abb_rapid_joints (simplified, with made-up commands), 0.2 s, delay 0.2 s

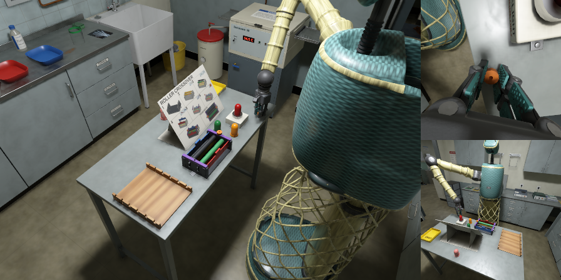R joints 122 50 2 133 54 33 32, 421 -378 44, 1 0 -100, 82 -57 0, 22. Torso joints 845. Base. Camera 134 951 1105, 30 -65 -70, -91 -42 0
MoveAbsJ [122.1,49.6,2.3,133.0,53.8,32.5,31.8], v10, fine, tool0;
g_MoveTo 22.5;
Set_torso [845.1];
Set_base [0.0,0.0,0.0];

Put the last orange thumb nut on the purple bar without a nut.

MoveAbsJ [121.8,47.9,3.4,134.3,53.4,33.2,31.6], v100, fine, tool0;
g_MoveTo 0.0;
